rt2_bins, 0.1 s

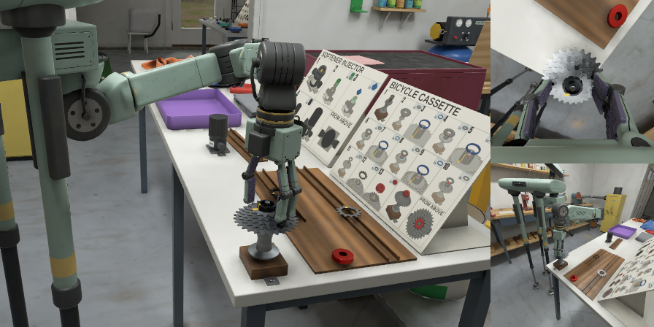R 367 -400 933, -3 0 -100, 3 -100 0, 71. Base. Camera -237 -908 1322, 68 63 -37, 70 -72 5

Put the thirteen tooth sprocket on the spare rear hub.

0 128 128 132 128 128 133 110 128 128 128
